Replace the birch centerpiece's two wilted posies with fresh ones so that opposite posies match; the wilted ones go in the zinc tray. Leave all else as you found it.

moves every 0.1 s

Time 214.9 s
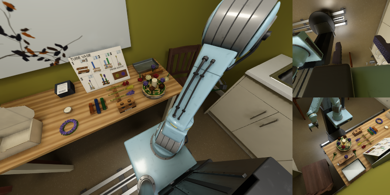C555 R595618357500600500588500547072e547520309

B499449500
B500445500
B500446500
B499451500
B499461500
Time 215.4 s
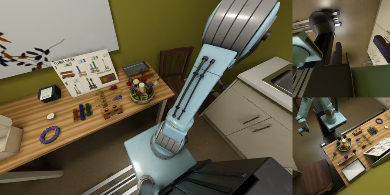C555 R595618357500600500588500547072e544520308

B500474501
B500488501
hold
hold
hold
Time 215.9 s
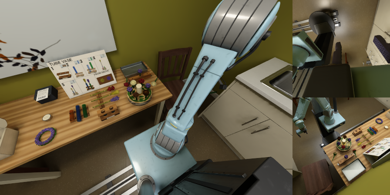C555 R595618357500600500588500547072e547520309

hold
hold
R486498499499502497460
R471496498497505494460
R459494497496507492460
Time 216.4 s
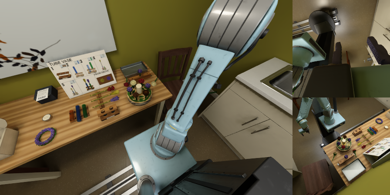C555 R586617357506600497590496543052e543518307

R455493497496508490467
R452492496496508489500
R451492495496508488500
R452493495497509487500
R453493494498509485500
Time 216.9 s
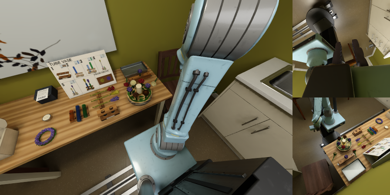C555 R560612354528595489593477529026e530515296

R452492493499509483500
R453492493501509482500
R455494494507508480500
R457496495512506478500
R459498496517504479500
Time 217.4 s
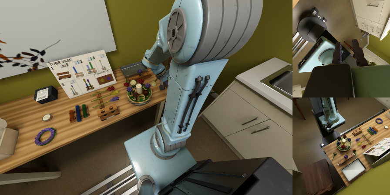C555 R536609351557582492582444513026e523515294

R462501498521503482500
R462503498525502486500
R460506498526501489500
R458508498527500494500
R455511498529499498500
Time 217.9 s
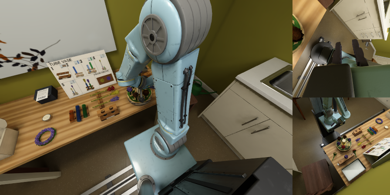C555 R514611349575561523566427479026e512517299

R454515498529498503500
R454520499528497507500
R457526502526496510500
R460532504524495512500
R464538507520495515500
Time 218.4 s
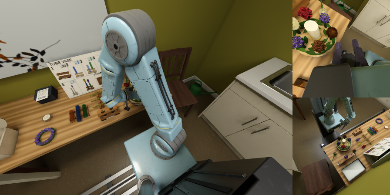C555 R488626350564549559577459451026e491525310

R468542508517494517500
R474545509513495519500
R479546508510495519500
R484540507506496517500
R489530505504497513500
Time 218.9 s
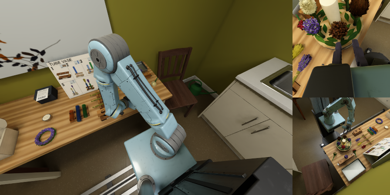C555 R475649354542552574588496453026e472541322

R495517503502498507500
hold
hold
hold
R503506508499499499500
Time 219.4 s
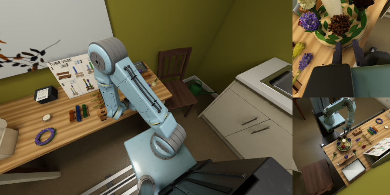C555 R475652354539553575589500454026e470545324

R507512516499498497500
R508513519499498497500
R508511516
R507509512
R506507509500500500475
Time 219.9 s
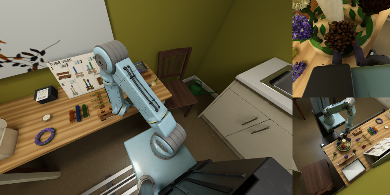C555 R479659363539553576590496456026e469550331

R504504505
R503502502
hold
hold
hold
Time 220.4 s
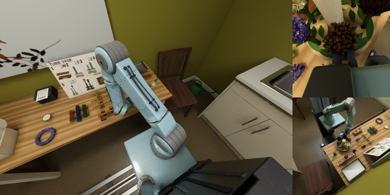C555 R480659364539553576590496456011e469551333

hold
R500489500
R500478500
R501473500
R500477500
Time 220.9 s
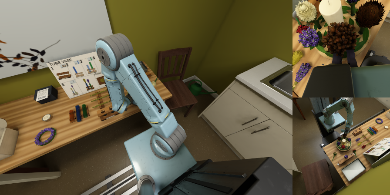C555 R480650364539553576590496457011e474544328

R500486500
R500495500
hold
hold
R500494503498498492500
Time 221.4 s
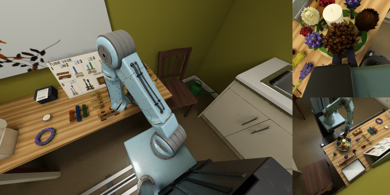C555 R480648364539552576590494457011e477540326

R500487505496495484500
R499482506494493478500
R499480508494492475500
R499479509493492473500
R499478509492492473500
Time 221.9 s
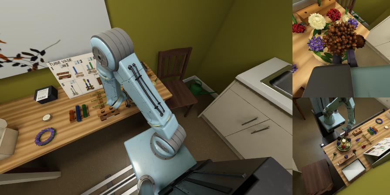C555 R480637368550542576583450473011e476537320

R498478510491493474500
R497478511490493474500
R496480513488493475500
R495483517485492477500
R493490523481491482500
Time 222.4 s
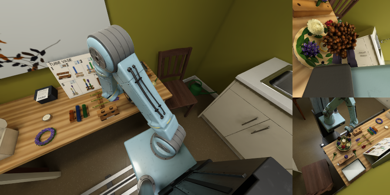C555 R477626376556536574553415501011e477535315

R491496530478489486500
R490501534477488486500
R490503536479487484500e506506519
R491505537481486483500
R492506538482486482500
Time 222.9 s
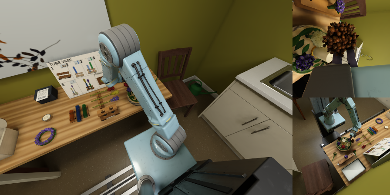C555 R472628396553549569521413545011e481536323

R492507539482486482500
R491509540482486482500
R492513542482486484500
R491518545481485486500
R491523546480486489500
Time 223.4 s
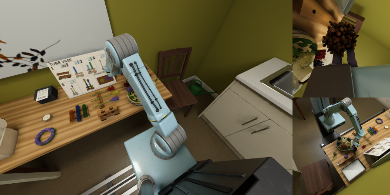C555 R468635419551557564481435573011e478547337

R490526545480487492500
R490529544481488495500
R491531543482488498500
R492533541483489500500
R492533539484490502500
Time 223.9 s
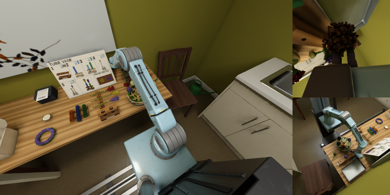C555 R463651442542575551460465585011e481568357

R493529533486492503500
R495522525490494502500
R497513513495496501500
R498505504
R500499500500500501500
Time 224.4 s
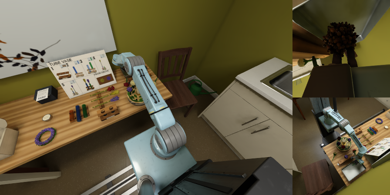C555 R461659451536582545454474585011e484584366

hold
R500503500
R500512501
R501523503
R501524503e501518506
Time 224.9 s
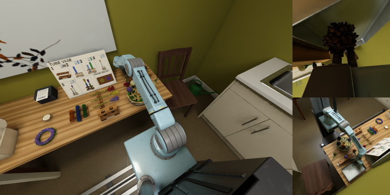C555 R461664452536582544455474585011e484588367

R500518501500500500515
R500509500
hold
hold
hold
hold
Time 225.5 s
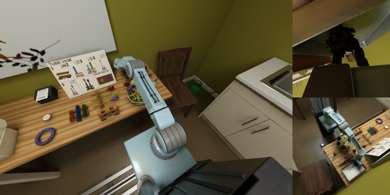C555 R461668452536582544455474585027e484591368

R498491496
R496480491500499500500
R495475487499493499500
R496477484497487498500
R497484481495481497500
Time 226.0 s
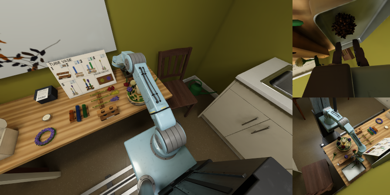C555 R459658446532583547442477579027e486579364

R497492478495476497500
R496496477495474497500
R497496477496474496500
R498497477496475496500
R498498476495474496500e519480495
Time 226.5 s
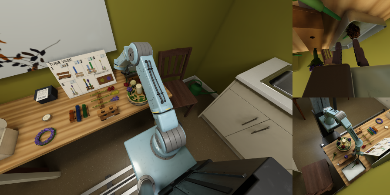C555 R458656433513585551410488543027e493563359

R499499477493475495500e521484498
R499500477493475495500
R498501475493476496500
R498503473493477496500
R498503475496480496500
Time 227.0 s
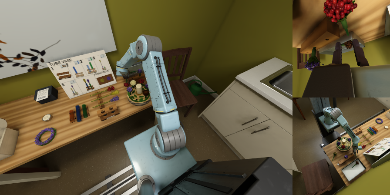C555 R456657419499590543400499499027e503556358

R497503479498485498500
R498502488499492499500
hold
hold
R500500500
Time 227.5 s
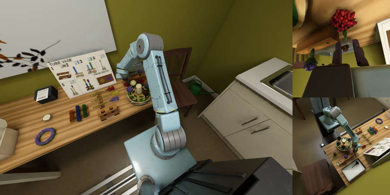C555 R456657415496591542401501488027e504553356

R500502500
R499511501500502501500
R498520502501503501500
R498522505501502501500
R498519506
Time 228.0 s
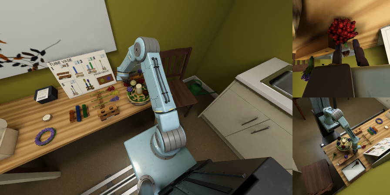C555 R455665417496590543400500491027e501558359

R500515507
R499512505500500500474
R499507503
hold
R499500501
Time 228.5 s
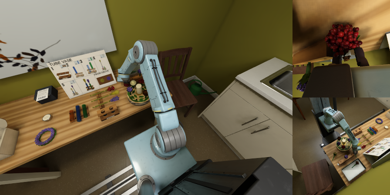C555 R455670418496590543400499491027e499562361

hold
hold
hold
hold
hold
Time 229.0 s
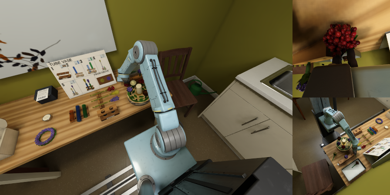C555 R455670419496590543400499491012e499562361

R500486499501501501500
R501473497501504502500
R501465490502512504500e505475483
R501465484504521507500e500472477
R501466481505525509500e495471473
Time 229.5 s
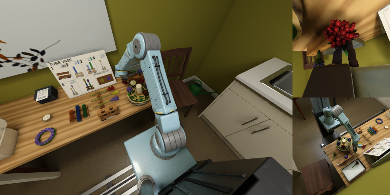C555 R455654414498588548401491514013e500552354

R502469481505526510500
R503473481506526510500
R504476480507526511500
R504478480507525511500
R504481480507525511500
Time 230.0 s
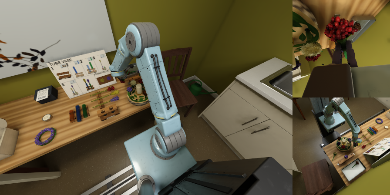C555 R457640403507582557423468555011e497539339

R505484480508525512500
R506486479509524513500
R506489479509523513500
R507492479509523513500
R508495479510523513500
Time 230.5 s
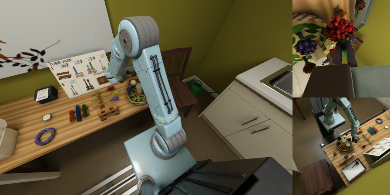C555 R460633391515574566465442573011e495532328

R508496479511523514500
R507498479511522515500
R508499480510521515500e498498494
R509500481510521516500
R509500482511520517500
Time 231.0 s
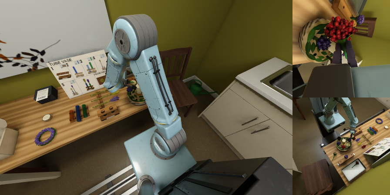C555 R465632380523565572514424564011e493530322

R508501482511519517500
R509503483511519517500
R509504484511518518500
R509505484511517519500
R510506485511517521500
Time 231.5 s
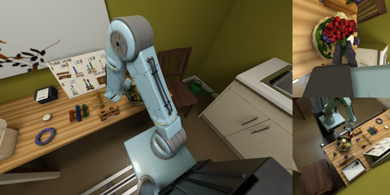C555 R470634370527558577559427534011e490530321

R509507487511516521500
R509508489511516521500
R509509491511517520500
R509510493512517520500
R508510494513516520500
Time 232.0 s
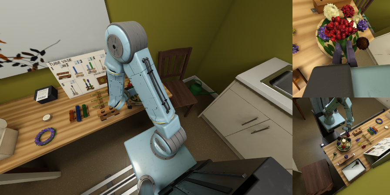C555 R475639365531551580588453497011e486534324

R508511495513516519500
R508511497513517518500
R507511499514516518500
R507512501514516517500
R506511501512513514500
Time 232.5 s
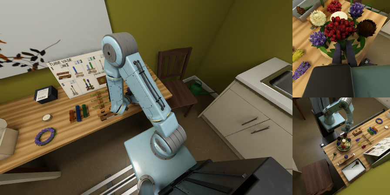C555 R479645364540542582591489461011e478543332

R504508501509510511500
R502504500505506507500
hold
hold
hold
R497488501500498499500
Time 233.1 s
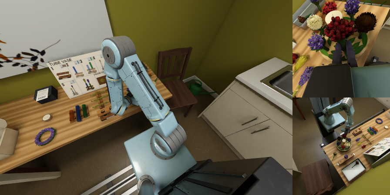C555 R480647364542540581589500454011e476547334

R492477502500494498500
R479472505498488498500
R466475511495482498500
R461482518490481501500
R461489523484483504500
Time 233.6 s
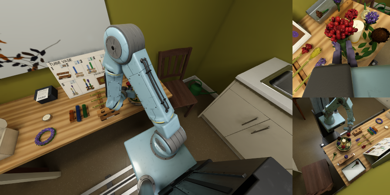C555 R466634369522546586597495477011e486535326

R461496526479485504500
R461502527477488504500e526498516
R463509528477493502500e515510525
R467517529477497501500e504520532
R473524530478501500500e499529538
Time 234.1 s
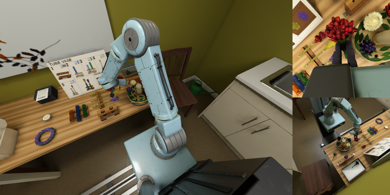C555 R446637384506578562600496496011e496536335

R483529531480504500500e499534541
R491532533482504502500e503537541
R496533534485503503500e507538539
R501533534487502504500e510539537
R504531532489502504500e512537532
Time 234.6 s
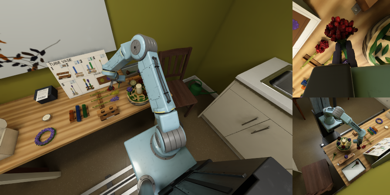C555 R441652400506593535600496492011e498557357

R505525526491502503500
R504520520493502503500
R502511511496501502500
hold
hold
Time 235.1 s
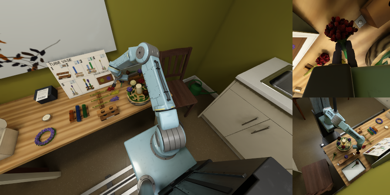C555 R443663411502597523599500490011e501568365

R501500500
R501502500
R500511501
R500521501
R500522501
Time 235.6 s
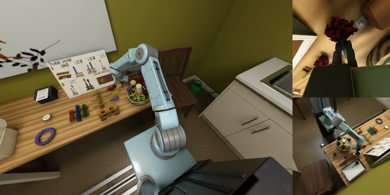C555 R443668411502597523599500490011e501570366

R500515500500500500516
R499507500
hold
hold
R500500500
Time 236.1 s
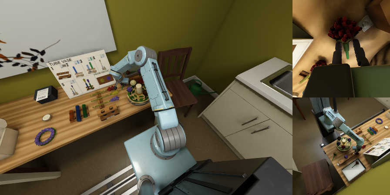C555 R443672411502597523599500490027e499573367

hold
hold
R500499499494500501500
R501499498487501502500
R501499498482502502500
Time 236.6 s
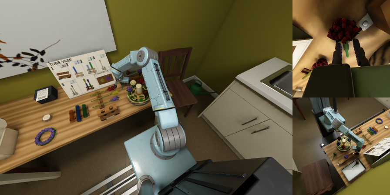C555 R443671411501600510599500488027e501575369

R500499496478502503500
R500499496477502504500
R501501498478502504500e505531512
R500502498481501503500
R500502498485501502473
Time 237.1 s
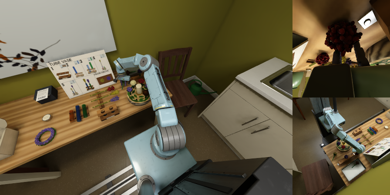C555 R443671409494596471599501485027e505590375

R501500498492500501500
hold
R501501500
hold
hold
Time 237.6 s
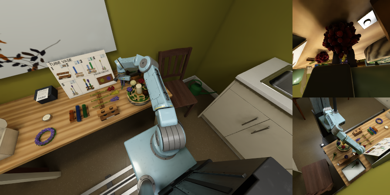C555 R444671409494594467599501485011e504592375

hold
hold
R500492500
R500482500
R500478500
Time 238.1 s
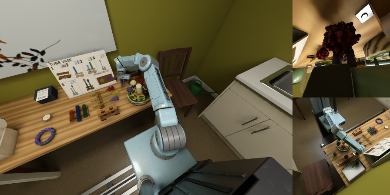C555 R444666409494594467599501485011e504590375

R500482500
R500490500
hold
hold
R500500500
R501497499501501499500
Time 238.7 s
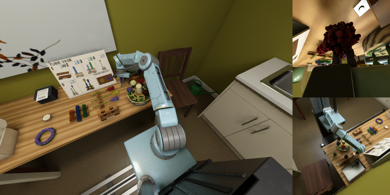C555 R444662409494594467599501485011e504587374

R505487496505504497500
R510476493511506494500e513464490
R515465489516508492500
R518460486519510490500
R520458482521510489500
